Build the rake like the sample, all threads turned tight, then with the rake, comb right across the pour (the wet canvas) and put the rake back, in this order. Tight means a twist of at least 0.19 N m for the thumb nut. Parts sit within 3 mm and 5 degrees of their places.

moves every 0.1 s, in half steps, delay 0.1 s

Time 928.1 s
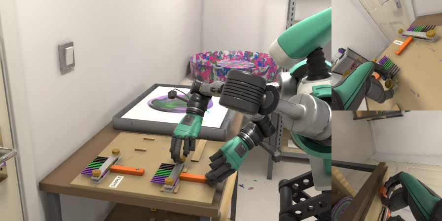C519 R531638501426564521473500404012t515532624i523565626m506552621r490543556l478542551e565604598 L512634526500600500552500585029t515475624i524431625m506431625r490460566l479461559e545565468

Lt501485496i499508498m500507498r500500498l500500498
Lt502474490i498512496m499512495r500500497
Lt503468486i498516495m499516494l501500497
Li498514495r500500497
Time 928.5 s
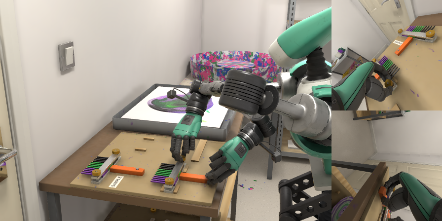C519 R531638501426564521473500404012t514532624i523565626m506552621r490543556l478542551e565604598 L512634526500600500552500585017t515468623i524438624m506435624r490460563l479461558e545565468

L501498499500508500500t503469487i498514495m500516494r500500497l501499498
L501498499500546500500m500516493l500500498e515498466
L501498499501580499500r500500497l500500498
L503498500500564500500t502471487l500500498
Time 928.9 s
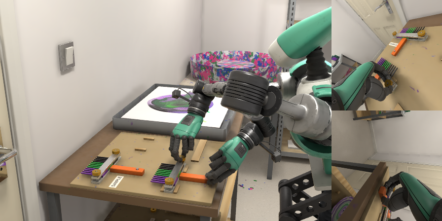C519 R531638501426564521473500404012t514532624i523565626m506552621r490543556l478542551e565604598 L512633526500600500569500572015t518467624i524438624m506436625r490460560l479460555e546565465

L501498499500528500500t498473488i497513495m500513494r500499497l500499498
L500498503500506500500t495475489m500511495l500499498
R500500500 Lt494476490i498513496m500510496l500499498
Lt493477491i499512496r499499499
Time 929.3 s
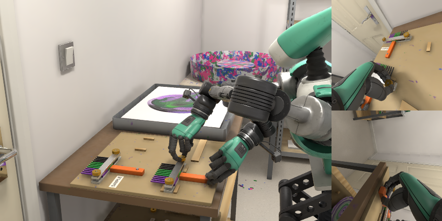C519 R531638501426564521473500404012t514532624i523565626m506552621r490543556l478542551e565604598 L512633526500600500582500557014t521467623i523437625m506438624r490459557l479459552e548566458

L500498500l500499499
L500500500500508500500t493478491r500499499
L500500500500524500500t492478491i498511496m500510496r500499499e512498483
L501498499500526500500t492479492
L501498499500516500500r500499499
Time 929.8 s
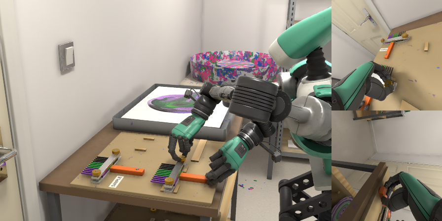C519 R531638501426564521473500404012t514532624i523565626m506552621r490543556l478542551e565604598 L512633526500600500586500551014t520467623i524438624m506437625r490458556l478458551e549566457

hold
Lt491479491i498509497m500511495
hold
L501500499500508500500
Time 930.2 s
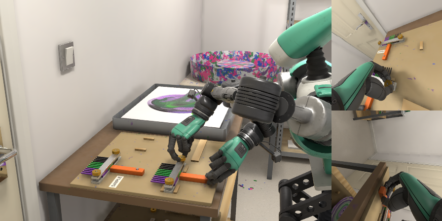C519 R531638501426564521473500404012t514532624i523565626m506552621r490543556l478542551e565604598 L512633526500600500589500545014t520467623i524439624m505437625r490457556l478458551e550566455

L503500497500524500500
L503500497500528500500t490478490m501512494
hold
hold
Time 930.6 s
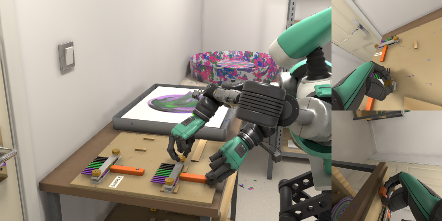C519 R531638501426564521473500404012t514532624i523565626m506552621r490543556l478542551e565604598 L512633526500600500594500533013t520466623i524439624m505436625r490457556l478458551e552568452

Lt489477490i498510497m500514494
Rt502517495 Lt489476489i498511496
L501498499501510499500m500515494
L503498497501524499500t488476489
L502498496500528500500
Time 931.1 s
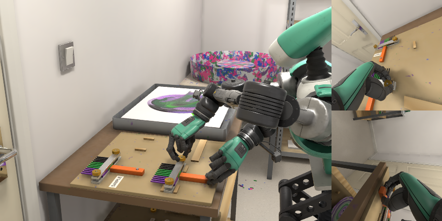C519 R531638501426564521473500404011t514533624i523566626m506552621r490543556l478542551e565604598 L512633526500600500595500531013t519466623i523440624m505436625r490457556l478458551e552568451

Rt503515495
Lt487477489i499509497
Rt503514496i499484495m500501501 L501500499
hold
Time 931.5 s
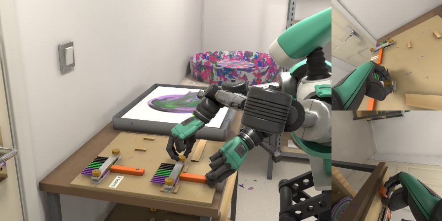C519 R531638501426564521473500404011t514533624i523566626m506552621r490543556l478542551e565604598 L512633526500600500598500519013t519466623i524440624m505436625r490457556l478458551e554570448

Rt502514496 Lt495489496i499504499m501508497
Ri498485495 Lt501500500i500499500m500501500
Lt500501500i500499500m500499500
Rt502513496 Lt499502500i499498500m500498500
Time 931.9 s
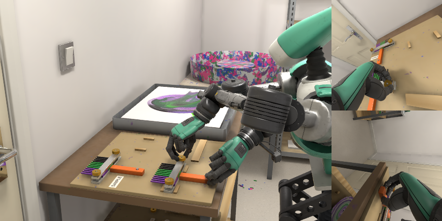C519 R531638500426564521472500404012t515532624i524566626m506553622r490543556l478542551e565604598 L512633526500600500598500519014t520467623i524440624m505435625r490457556l478458551e554570448

Rm500501500 L501496499t498502500i499498500m500498500
L501490499t498502500i499498500m500498500
L499488499500476500500t497508500i500493500m501494500r500501504l500501503e492480521
L499490499500430500500t496508501i500492501m501495500e470466562
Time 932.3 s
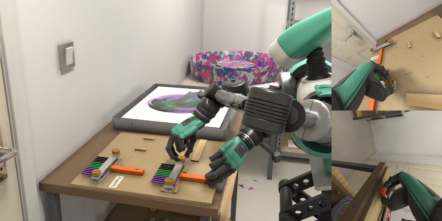C519 R531638501426564521472500404012t515532624i524565626m506554622r490543556l478542551e565604598 L512632526500600500598500519020t519469624i524436625m505432625r490457556l478458551e554570447

Rt502516495i497484495m500499500 L499494501500398500500m501498500r500502507l501502506e457466591
Rt503518495i497483495m500497500 L500496503500386500500i500498501l500501503
Rt503518494m500497499 L501498501499408501500r500500504l500500503
Rt503517495 L501500501497454500500i500501500r500500502l500500502
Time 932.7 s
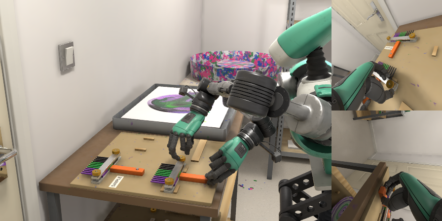C519 R531638501426564521472500404012t514532624i523566626m506553622r490543556l478542551e565604598 L512631526500600501568499573034t516477624i524428626m506429625r490459562l478460556e547564462

Rt502514496i498484495m500501500 L500500500499488499500r500500502
Rt502512496i498485495
Rt502511497i499486496m500502502 L500500500500500500500r500500502l501500501
Rm500502501 L500500500
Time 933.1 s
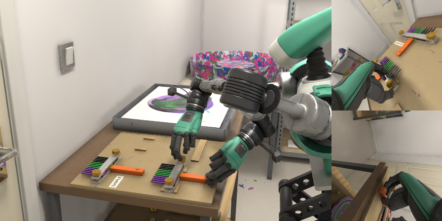C519 R531638500426564521473500404012t514532624i523565626m506552622r490543556l478542551e565604598 L512631526500600500552500585033t516477625i524429626m506429625r490459565l478460558e545564467

hold
Rt502511497 Ll500501501
Ri498487496 L500504497
L500508497
Ri498486496 L499512499
L500514500
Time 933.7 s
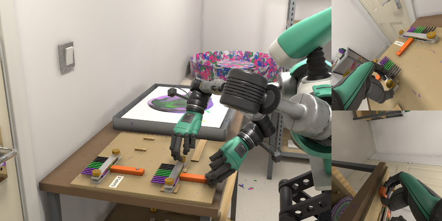C519 R531638500426564521472500404013t515532624i524565626m506554623r490543556l478542551e565604598 L512632526500600500552500585033t516477625i524429626m506429625r490459566l479461560e545565467

L500512500
L500508500
hold
hold
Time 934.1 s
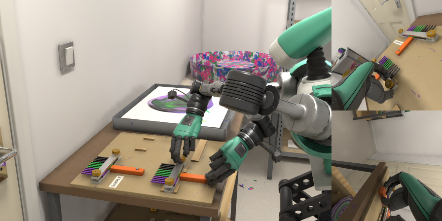C519 R531638500426564521472500404013t515532624i524565626m506554623r490543556l478542551e565604598 L512634526500600500552500585033t516477625i524430625m506429625r490459566l479461560e545565467

L500500503t499494500i500505500m500505500
L499498501t499489500m500510500
L499496501t500495500i500506500m500505500
Lt500495500i500506500m500505500
Lt500498499i500501499m500501499
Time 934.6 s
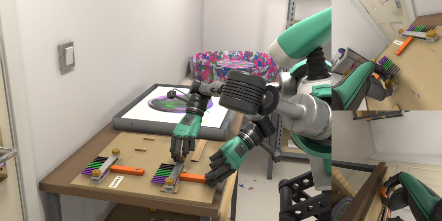C519 R531638501426564521472500404013t515532624i524565626m506554623r490543556l478542551e565604598 L512634526500600500552500585021t515471625i524434626m506436626r490459566l479461560e545565467

Lt501488496i499504498m500506497r500500498l500499498
Lt502479493i499508497m500510496r500500497l501500497
L500498500500508500500t503475491i498511497m500512495l501500497
Rt503512497 L501498499500546500500t503475491i498512497m500513495r500500497l501499497e516494468
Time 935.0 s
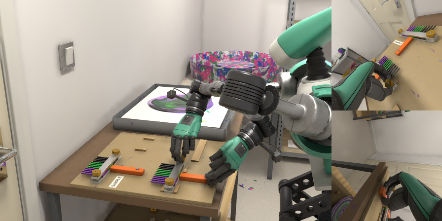C519 R531638501426564521472500404013t515532624i524565626m506554623r490543556l478542551e565604598 L512634526500600500552500585017t515469624i524436625m506437625r490459564l479461558e545565467

L501498499501580499500t503475490i498512496r500500497l501500497
L503498500500564500500t501475490i498513496l500500498
L501498501501528501500t497475490r500500497l500500498
L500498503500506500500t495473489i498515495m500511495l500500498
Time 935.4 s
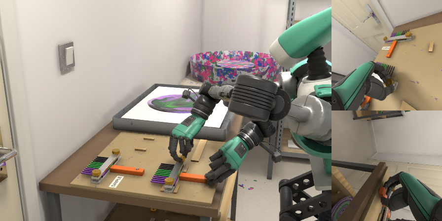C519 R531638500426564521472500404013t515531625i524564626m506554623r490543556l478542551e565604598 L512633525500600500582500557015t522467624i524436625m506439624r491460561l479461555e548566459

Lt494474489r499500497l500499498
L499498501500502500500t493476490i498514495m500510495r499499497l500499498
Rt503512497i498488497m500501501 L499498501500516500500t492478491i498513496m500509496
L499498501500528500500t491479492i498512496l500499499
